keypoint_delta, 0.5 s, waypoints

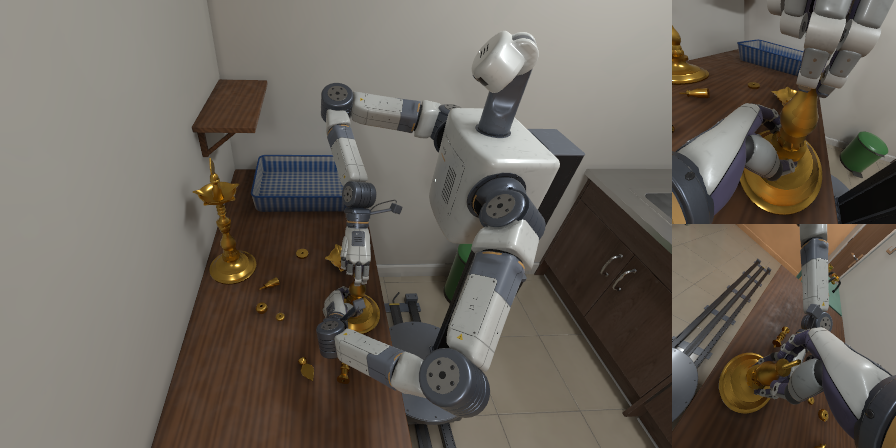R 96 746 674, 1 100 1, -3 1 -100, 36, tips 15 22 124, 24 72 125, 7 73 126, -10 41 66, -21 40 58. L 89 870 666, 60 64 48, 55 11 -83, 39, tips 13 -21 124, 24 -78 125, 6 -72 125, -10 -43 56, -22 -42 51. Base. Camera 1721, 2 64 76, 100 -4 0

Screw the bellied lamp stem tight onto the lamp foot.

R500499501473501487524499508t500500500i500500500m499498499r500500500l500499501 L501500502491499511508503486t502470491i499516496m499517494r500500500l500500500 B500500500
